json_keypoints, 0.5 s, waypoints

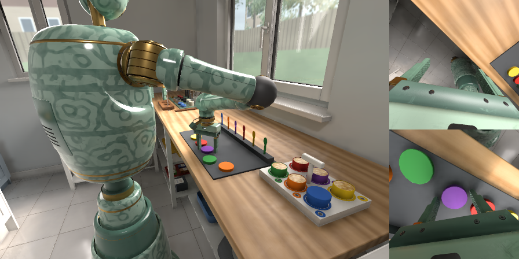R 350 -195 21, 0 0 -100, -17 99 0, 72. L 469 279 187, 0 0 -100, 0 -100 0, 110. Base. Camera -270 -686 419, 69 63 -36, 66 -75 -4
{"right": {"points": [350.0, -195.1, 140.6, 357.6, -240.6, 20.6, 342.3, -149.7, 20.6]}, "left": {"points": [469.6, 278.8, 307.5, 469.5, 213.7, 187.5, 469.4, 343.7, 187.5]}, "base": [0.0, 0.0, 0.000]}

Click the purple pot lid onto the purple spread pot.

{"right": {"points": [350.5, -195.5, 139.5, 356.0, -228.4, 19.5, 344.9, -162.7, 19.5]}, "left": {"points": [469.5, 278.6, 307.5, 469.5, 213.6, 187.5, 469.4, 343.6, 187.5]}}
